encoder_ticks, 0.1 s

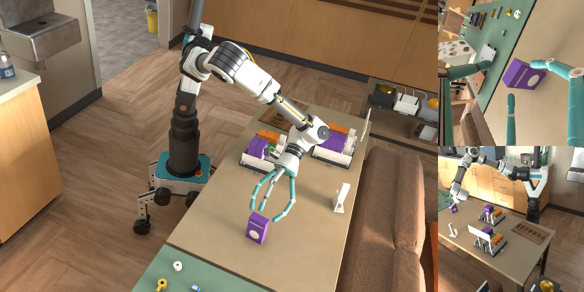R joints -19 126 -7 93 -102 89 133, 358 -728 914, -39 -74 -55, 26 48 -84, 78, tips 0 -45 200, 40 23 200, -39 23 200. Torso joints 237. Base. Camera 211 -1506 1781, -1 78 -63, 99 8 8
1834,3482,1964,3104,887,3061,3556,78,0,-45,200,40,23,200,-39,23,200,237,0,0,2048

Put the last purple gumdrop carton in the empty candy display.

2106,3400,1838,3057,977,3014,3359,77,0,-45,200,39,23,199,-39,22,200,236,0,0,2048
